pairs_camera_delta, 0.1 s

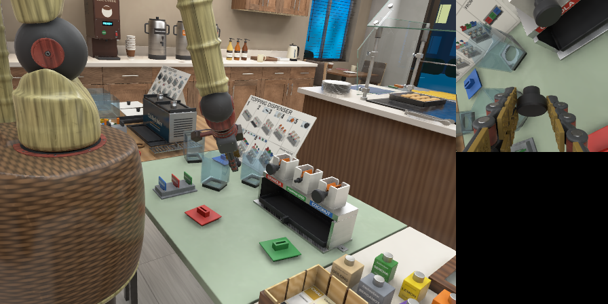R 17 27 1041, 16 50 85, 13 84 -52, 36. Base. Camera 1337, 8 -93 -36

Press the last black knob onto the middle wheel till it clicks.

position x=+51 y=+19 z=-44 rotation rx=+0.2 ry=+2.4 rz=-12.4 grip=-8 | base forward=+0 left=+0 turn_left=+0.0
